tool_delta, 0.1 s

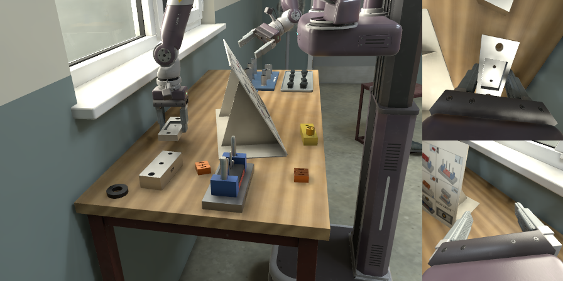R 137 271 1463, -81 44 -39, -54 -29 79, 94. L -136 410 1015, -1 100 1, -99 -1 15, 58. Base. Camera 471, -2 41 91, 100 6 0

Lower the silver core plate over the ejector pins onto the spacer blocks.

R501499500500500500500 L530487480500501472490 B500500500
